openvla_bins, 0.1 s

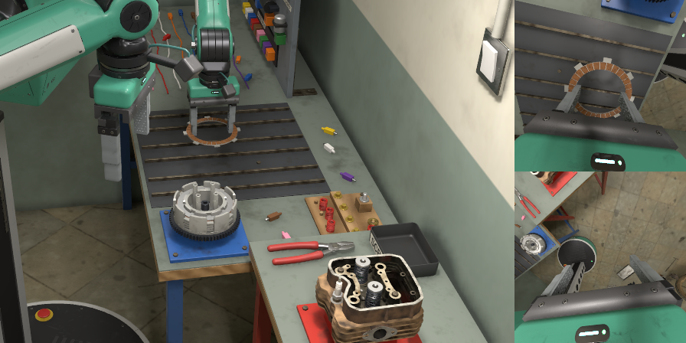R -175 -32 1162, -6 83 56, -20 54 -82, 110. L -104 -100 1968, -5 83 56, -97 8 -21, 73. Base. Camera 1138, 5 -83 -56

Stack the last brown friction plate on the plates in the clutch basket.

128 128 128 128 128 128 255 128 136 110 128 128 128 176 128 128 128
